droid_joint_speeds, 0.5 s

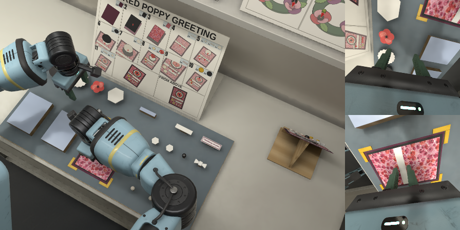R joints 96 11 -98 89 80 -80 -10, 442 6 28, 0 0 -100, 100 0 0, 23. L joints 81 21 -57 74 60 -103 -48, 569 163 81, -1 0 -100, -100 0 1, 59. Torso joints 478. Base. Camera 211 -362 1107, 37 20 -91, 48 -88 0

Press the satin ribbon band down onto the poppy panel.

[0.01, 0.00, 0.01, 0.01, 0.01, -0.01, 0.00, 1.00, 0.00, 0.00, 0.00, 0.00, 0.00, 0.00, 0.00, 0.47, 0.000, 0.000, 0.000, 0.000]
